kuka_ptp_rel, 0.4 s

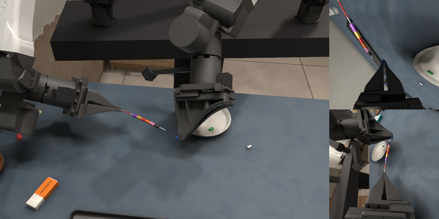R joints -14 49 88 78 37 103, 443 -229 71, -15 86 -49, 64 -30 -71, 0. L joints 47 45 83 11 121 93, 506 -104 62, 76 -7 -64, -53 51 -68, 5. Camera 913 -154 525, -72 3 -70, 3 100 1

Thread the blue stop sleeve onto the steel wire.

L: PTP_REL {A1 2.32, A2 -0.99, A3 1.88, A4 -4.23, A5 4.17, A6 10.57}
L: GRIP(0.0)
